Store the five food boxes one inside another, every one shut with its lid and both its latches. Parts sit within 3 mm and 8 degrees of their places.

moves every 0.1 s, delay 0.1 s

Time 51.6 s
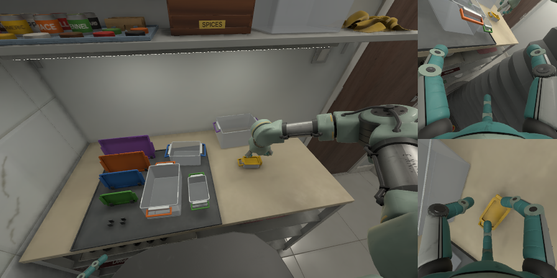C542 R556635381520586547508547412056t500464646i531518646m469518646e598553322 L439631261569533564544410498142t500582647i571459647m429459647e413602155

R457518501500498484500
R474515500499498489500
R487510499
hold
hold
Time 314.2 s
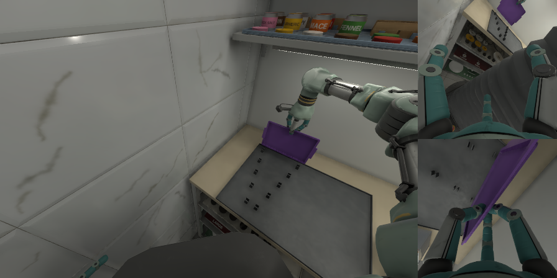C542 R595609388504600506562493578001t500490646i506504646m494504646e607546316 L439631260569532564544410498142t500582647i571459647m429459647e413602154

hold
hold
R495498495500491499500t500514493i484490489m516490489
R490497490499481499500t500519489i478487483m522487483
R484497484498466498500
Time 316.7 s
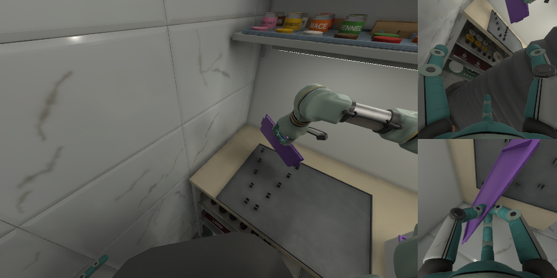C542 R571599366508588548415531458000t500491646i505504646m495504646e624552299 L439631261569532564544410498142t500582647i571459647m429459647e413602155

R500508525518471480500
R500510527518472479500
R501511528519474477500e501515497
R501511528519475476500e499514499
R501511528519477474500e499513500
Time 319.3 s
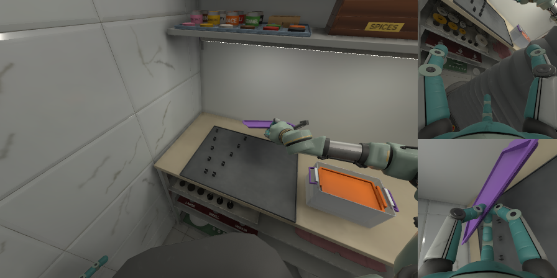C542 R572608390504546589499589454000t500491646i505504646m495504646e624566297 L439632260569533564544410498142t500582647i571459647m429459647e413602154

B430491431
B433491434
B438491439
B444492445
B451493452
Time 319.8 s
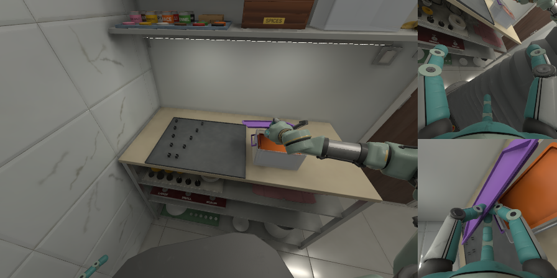C542 R571608391504545589499589455000t500491646i505504646m495504646e623566299 L438632261569532564544410498142t500582647i571459647m429459647e412603156

B460494461
B470495471
B481496481
B491498491
hold
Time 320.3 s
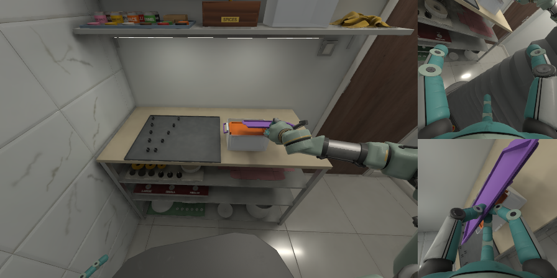C542 R571608391504545589499589455000t500491646i505504646m495504646e624566298 L438632261569532564544410498142t500582647i571459647m429459647e412603156

hold
hold
hold
hold
R491497500
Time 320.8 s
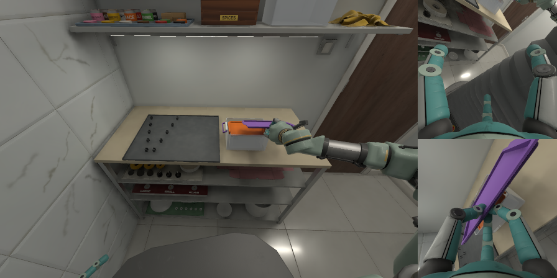C542 R572608390504546589500589454000t500491646i505504646m495504646e625566297 L439632260569533564544410498142t500582647i571459647m429459647e414603154

R479498506
R461498514
R451498517501499500500
R451497516
R460497512
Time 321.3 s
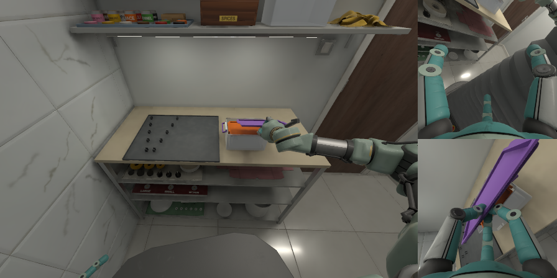C542 R562608394504545589499589455000t500491646i505504646m495504646e618568305 L439632261569533564544410498142t500582647i571459647m429459647e413603155

R475497506 L500499498
R487497502
hold
hold
hold
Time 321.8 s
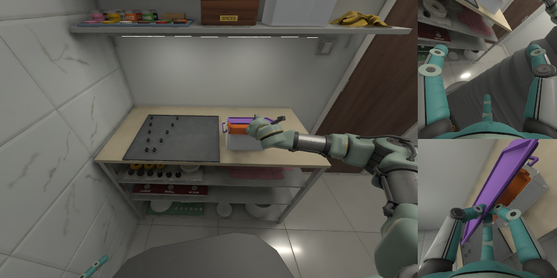C542 R552608397504545589500589455000t500491646i505504646m495504646e611570311 L439632260569532564544410498142t500582647i571459647m429459647e414603155

hold
R500505504501500501500
R500512508502500501500
R501519513503499501500
R501521514504499501500
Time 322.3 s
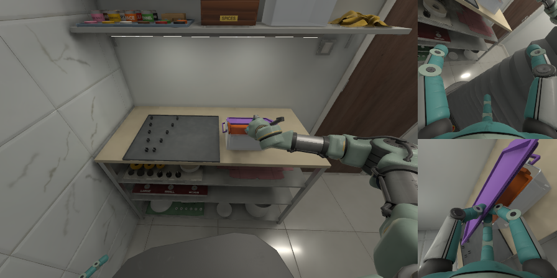C542 R552610399503544590499590456000t500491646i505504646m495504646e610571312 L439632260569532564544410498142t500582647i571459647m429459647e414603155

R501520511
R500517506
R500512502502500500500
R500509500
R500505499
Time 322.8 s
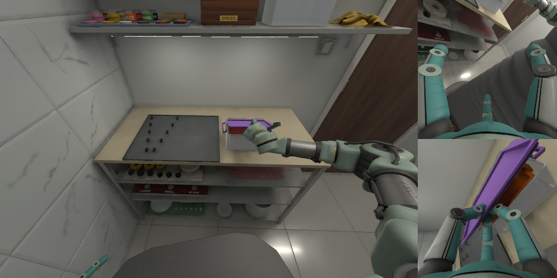C542 R552617403502541591499591459000t500491646i505504646m495504646e608576312 L439632260569533564544410498142t500582647i571459647m429459647e413603154

hold
hold
hold
hold
hold
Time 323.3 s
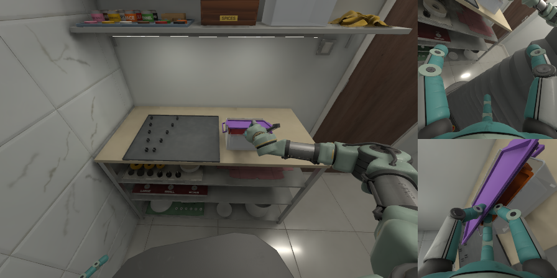C542 R552619403502540591499591460000t500491646i505504646m495504646e608577312 L439632260569532564544410498142t500582647i571459647m429459647e414603155

R500501499t500514492i483489488m517489488
R500504499t500505498i494496497m506496497
R500507498t500499500i501500500m499500500
R500507498t500498500i502501500m498501500
R500507498t500497499i502501499m497501499
R500507498t500497499i503502499m497502499
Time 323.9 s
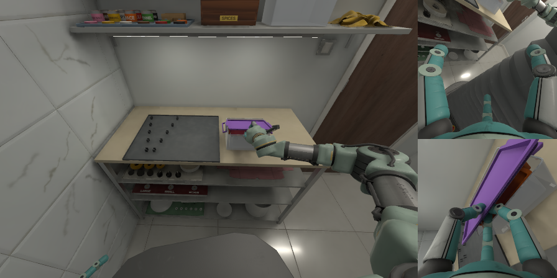C542 R552620403502541591499591460003t500489647i507505647m493505647e608578312 L439632260569532564544410498142t500582647i571459647m429459647e414603155

R500508498t500488500i513507500m487506500
R500508498t500481501i519510501m481510501
R500508499t500476501i523512501m477512501
R500507500t500482500i519510500m482510500
R500507500m489506500
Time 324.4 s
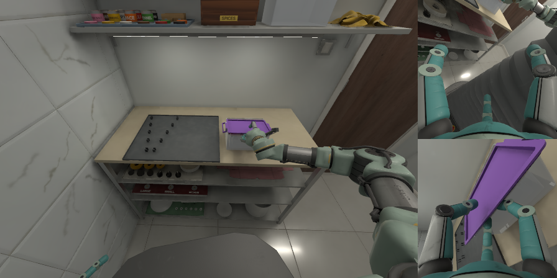C542 R552624402502540591499591460044t500468647i525515647m475515647e607580311 L439632260569532564544410498142t500582647i571459647m429459647e414603155

R500508500
R500508500
R500508500
R500505500
R500502498
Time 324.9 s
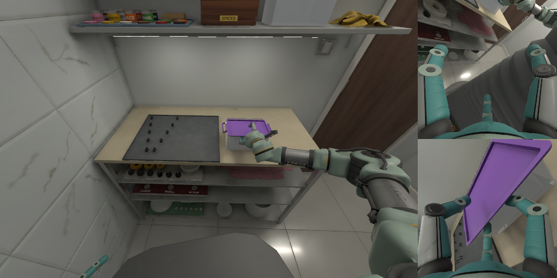C542 R552628403502540591499591460068t500458647i536521646m464521647e606582312 L439632260569532564544410498142t500582647i571459647m429459647e414603155

R500499491e502498499
R500498482
R500496475
R500493473
R500486479
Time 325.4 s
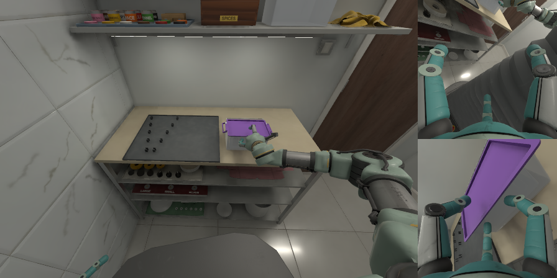C542 R552629399502540591499591460068t500458647i537521646m464521647e608582310 L439632260569532564544410498142t500582647i571459647m429459647e414603155

R500480490
R500482503
R500487514500501500500
R500493520
R500496522
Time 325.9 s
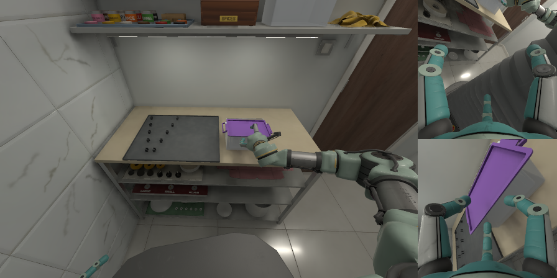C542 R552624396502540591499591460068t500458647i537521646m464521647e610580309 L439632261569532564544410498142t500582647i571459647m429459647e413603155

R500498519
R501498514
R501499509
R501500504
R500501499
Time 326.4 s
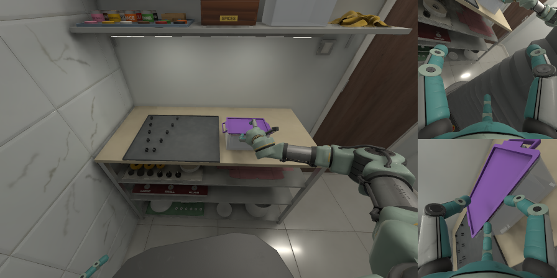C542 R552623403503541591498591459068t500458647i537521646m464521647e607579312 L439632260569532564544410498142t500582647i571459647m429459647e414603155

R500499495
R499488489m499499500
R499476485
R500467485
R500467488
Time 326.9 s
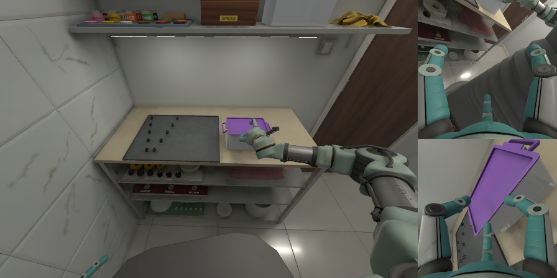C542 R552622402503541591498591459068t500458647i537521646m464521647e608579311 L439632260569532564544410498142t500582647i571459647m429459647e414603155

R500476493
hold
R500494499
hold
hold
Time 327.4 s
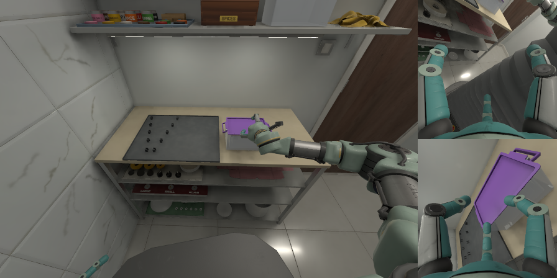C542 R552613399503541591498591459068t500458647i537521646m463520647e610575311 L439632261569532564544410498142t500582647i571459647m429459647e414603155

hold
hold
hold
R501498499
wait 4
R507498502499501504500t500491500i507504500m493505500
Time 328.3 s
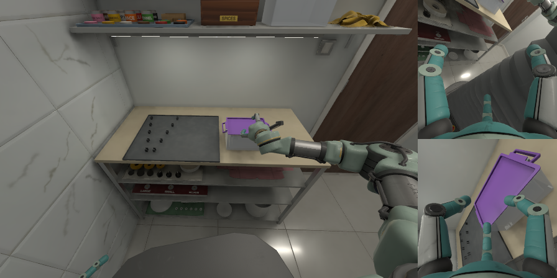C542 R553612399503541591498591460068t500458647i537521646m463520647e610575310 L439632260569532564544410498142t500582647i571459647m429459647e414603155

R514498506497503507500t500489500i509505500m491506500e505492498
R526496512495507513500m492505500
R534496515494509517500
R540495518493511520500i502501500
R542496519492511521500
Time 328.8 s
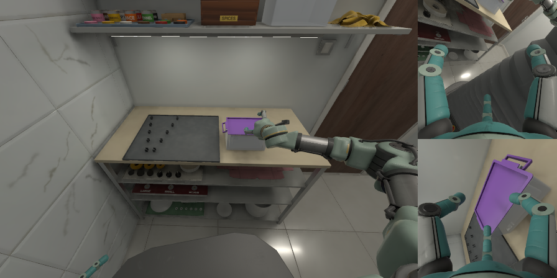C542 R560612403503546589483588456089t500448647i545526646m455526647e613572309 L439632260569532564544410498142t500582647i571459647m429459647e414603155

R542497519492512521500
R542499519492512521500
R540504518492513521500
R537508517492513521500
R531519515493512518500
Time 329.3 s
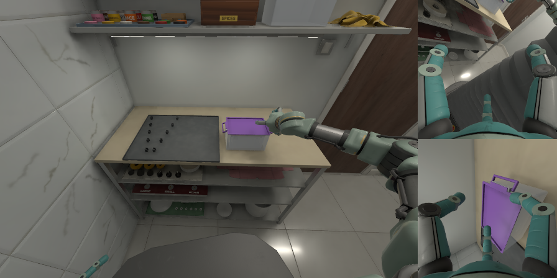C542 R577613411503556583452573452089t500447647i546527646m454526647e617569306 L439632260569532564544410498142t500582647i571459647m429459647e413603155

R524529513495510515500
R513537511
R504537510498503505500
R497527512
R494514515
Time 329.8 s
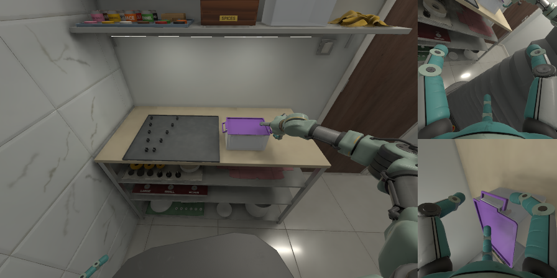C542 R584625416502562579436561454089t500447647i546527646m454526647e614572308 L439632260569533564544410498142t500582647i571459647m429459647e413603155

R494504514
R496498511
R498496506
R500493502
R501490499
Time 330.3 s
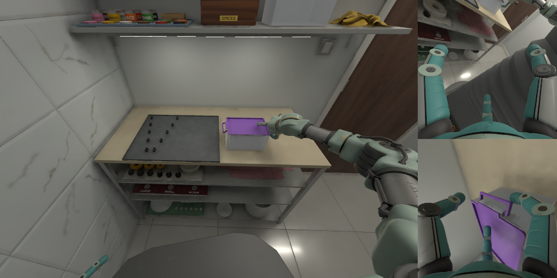C542 R583627421502562579436561454089t500447647i546527646m454526647e609574312 L439632260569532564544410498142t500582647i571459647m429459647e414603154

R501487499
R501483499
R501481499
R498480499
R496482499
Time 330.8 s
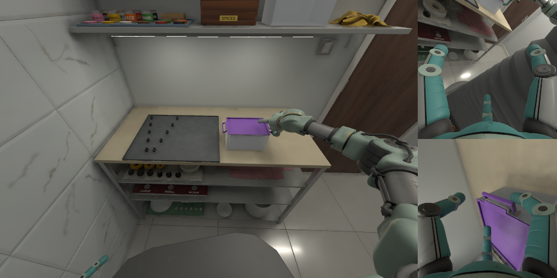C542 R583622421502562579436561454090t500447647i546527646m454526647e610572312 L439632260569533564544410498142t500582647i571459647m429459647e413603154

R493486499
R492489499
R493493499
hold
R497498498
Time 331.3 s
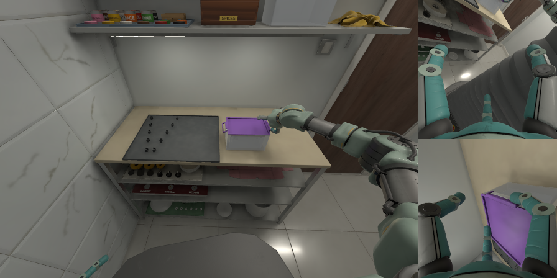C542 R581618421502562579436561454090t500447647i546527646m454526647e610570312 L439632260569532564544410498142t500582647i571459647m429459647e413603155

R499498498
R502495498
R505491498500500499500
R500484498500497496500
R490480497500494491500
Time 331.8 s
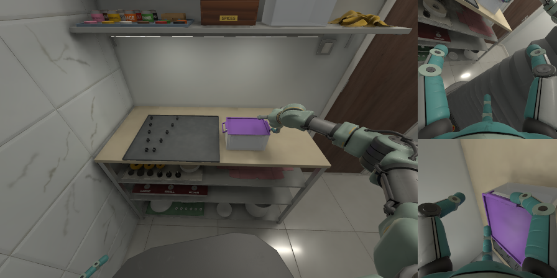C542 R581617421502562579436561453090t500447647i546527646m454526647e610569312 L439632260569533564544410498142t500582647i571459647m429459647e413603154

R477480497500490486500
R467482497500487483500e490487510
R461485496500485481500
R461486496500485481500
R471490496500489486500
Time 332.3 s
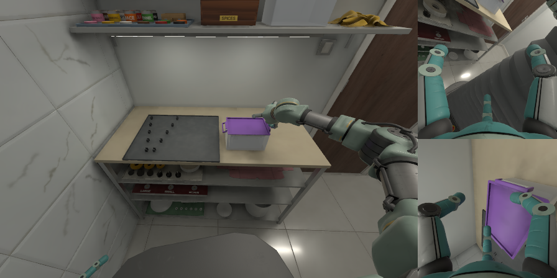C542 R572610420502561579457572445090t500447647i546527646m454526647e608565314 L439632260569533564544410498142t500582647i571459647m429459647e413603155

hold
R494497498
R498498499500499499500
hold
hold
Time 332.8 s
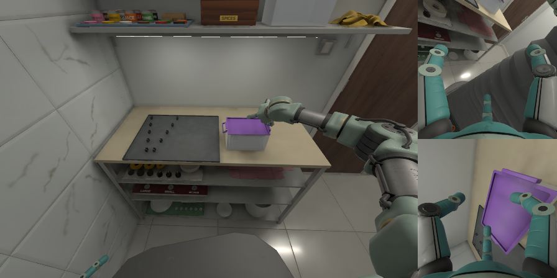C542 R566609420502561579468575442090t500447647i546527646m454526647e606563317 L439632260569532564544410498142t500582647i571459647m429459647e413603155

hold
R487496498500495494500
R475494497499490488500
R463493496499486482500
R460494495499485480500
R458497495500484479500
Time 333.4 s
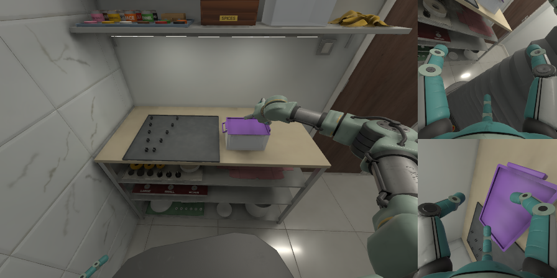C542 R560608419502562579481577440090t500447647i546527646m454526647e603562319 L439632260569533564544410498142t500582647i571459647m429459647e413603155

R458499495500484480500
R459502496500484480500
R459505496500484480500
R459509496500484480500
R459511495500484479500
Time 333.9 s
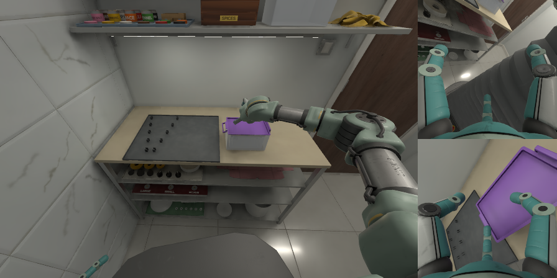C542 R545608418502562579512578439090t500447647i546527646m454526647e594561324 L439632260569532564544410498142t500582647i571459647m429459647e414603154

R459512495499485479500
R459513495499485480500
R461518496499485481500
R465524497500486483500
R476533499500490487500
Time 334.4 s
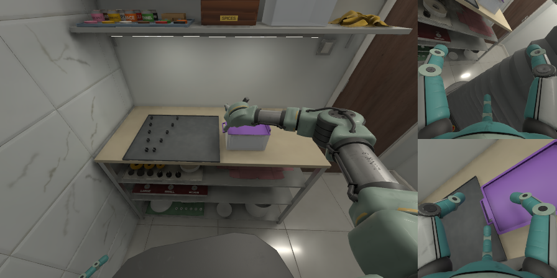C542 R528613417502562579549568445090t500447647i546527646m454526647e582561329 L439632260569532564544410498142t500582647i571459647m429459647e414603154

R488538502500494492500
R499532508
R506521513
R507509515
R507503513
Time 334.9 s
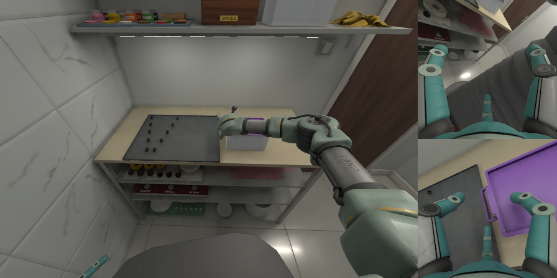C542 R522626418502562579561561450090t500447647i546527646m454526647e574568331 L439632260569532564544410498142t500582647i571459647m429459647e414603154

R504499508
R502496504
R500493501
R499489500
R499485499
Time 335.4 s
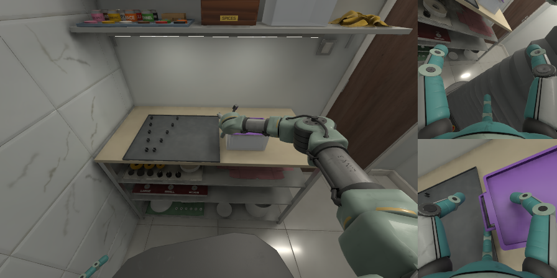C542 R524627422502562579562561450090t500447647i546527646m454526647e572568331 L439632260569532564544410498142t500582647i571459647m429459647e414603154

R499482499
R501480499
R503481499
R506484498
R508487499
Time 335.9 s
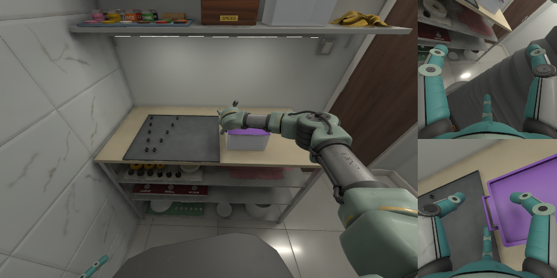C542 R523621422502562579561561450090t500447647i546527646m454527647e573565332 L439632260569532564544410498142t500582647i571459647m429459647e414603154

R508491499
R507494499
hold
hold
R499497499
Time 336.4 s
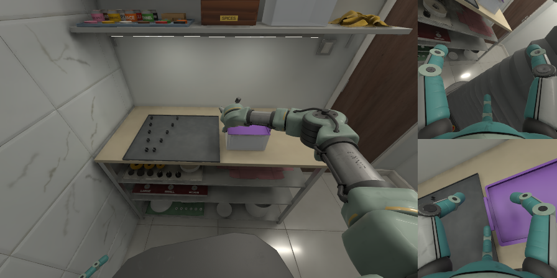C542 R526618422502562579561561450090t500447647i546527646m454526647e576563331 L439632260569532564544410498142t500582647i571459647m429459647e414603154

R497495499
R494489499
R491484499e492490503
R492485499e495490501
Re496493501
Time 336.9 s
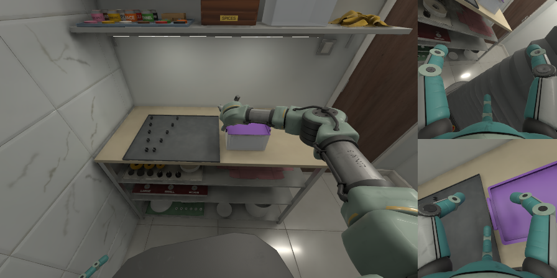C542 R524615422502562579561561450090t500447647i546527646m454526647e575561332 L439632260569532564544410498142t500582647i571459647m429459647e414603154

hold
hold
hold
hold
hold
R500493492t500495500i503502500m497502500
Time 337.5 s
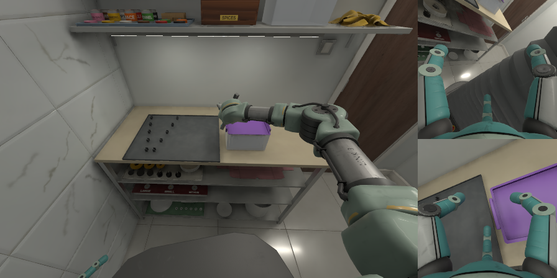C542 R523613423502562579562561450090t500447647i546527646m454526647e574559332 L439632260569532564544410498142t500582647i571459647m429459647e414602154

R499487485t500487500i511506500m490506500
R498476474t500479500i517510500m483510500
R497468465t500486500i515509500m485509500
R496463459t500491500
R496462457
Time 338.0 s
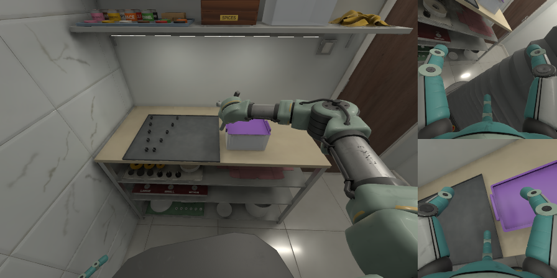C542 R522606415502562579561561450129t500428647i563537647m437536647e578556331 L439632260569532564544410498142t500582647i571459647m429459647e414602154

R497468463
R498475472
R499484483
hold
hold
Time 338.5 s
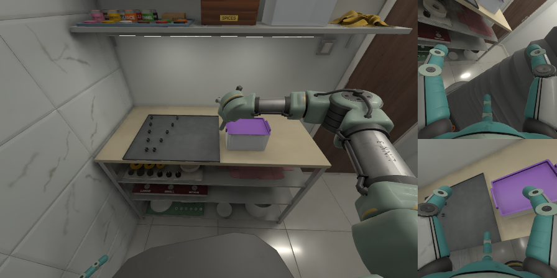C542 R521596403502562579561561450134t500425647i565538647m435537647e583548329 L439632260569532564544410498142t500582647i571459647m429459647e414602155

hold
hold
hold
hold
hold
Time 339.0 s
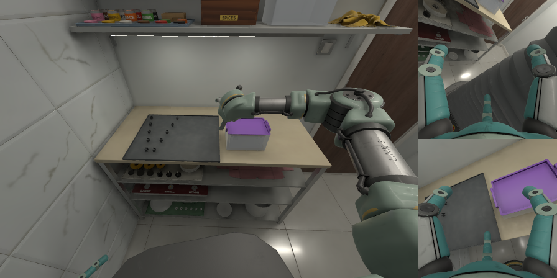C542 R521595403502562579561561450134t500425647i565538647m435537647e583548329 L439632260569532564544410498142t500582647i571459647m429459647e414602154

hold
hold
hold
hold
hold
